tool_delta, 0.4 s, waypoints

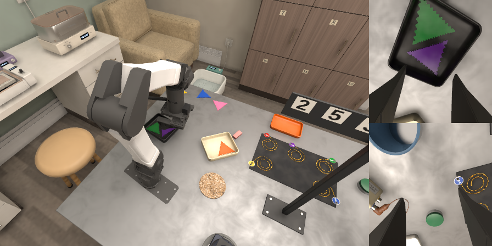R 514 513 131, -1 100 0, -84 -1 55, 75. L -71 582 489, 0 100 0, 36 0 93, 66. Camera 640, 0 77 64, 100 0 0

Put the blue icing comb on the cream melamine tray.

R500500500 L468652487496490475509
